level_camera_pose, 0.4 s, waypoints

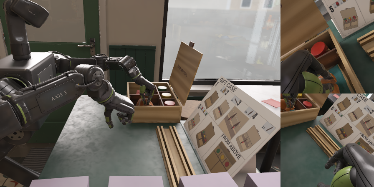R -61 364 611, -9 98 16, 87 0 49, 19, tips 15 23 124, 15 71 126, 6 44 74, -10 41 66, -22 39 59. L 52 456 985, 2 99 -12, -99 0 -14, 0, tips 12 -37 125, 19 -51 126, 6 -45 62, -10 -43 56, -22 -42 51. Base. Camera 1347, 1 38 92, 100 -4 0
R485591403491598516587500549019t500500500i500500500m500500500r500500500l500500500 L513614496502599488401500486000t500500500i500500500m500500500r500500500l500500500 B500500500

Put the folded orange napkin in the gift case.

Rt500499500l501500500 L511586495501600495401500486000t505479492i501519492l501501500
